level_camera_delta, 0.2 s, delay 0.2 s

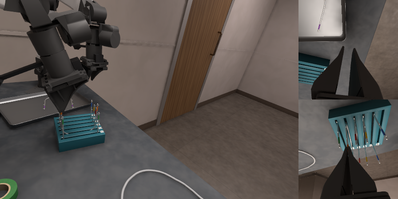R -192 260 404, 32 93 19, -52 0 85, 1. L -199 265 677, 7 100 -4, 77 -3 64, 16. Camera 1231, 8 42 90, 98 -20 0

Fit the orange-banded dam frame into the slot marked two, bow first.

R500509500500500500499 L500500500500500500499
